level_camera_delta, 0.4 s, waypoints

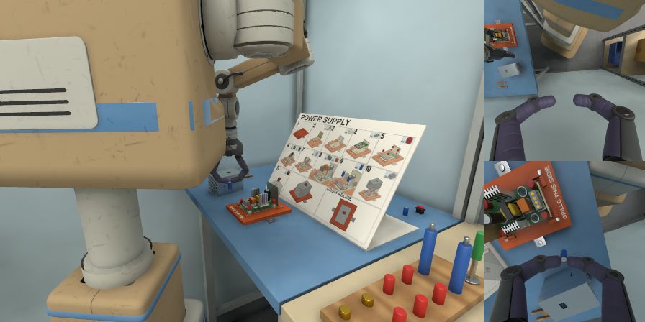R -47 285 761, 0 100 1, -100 0 -5, 6, tips 0 -12 130, 0 10 130. L -359 -77 706, 0 100 0, -91 0 -41, 25, tips 0 21 130, 0 -20 130. Base. Camera 350, -1 27 96, 100 3 0

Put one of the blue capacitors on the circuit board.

R528491472499577500494t500505497i500492496 L500500500500500500499t500501500i500500500
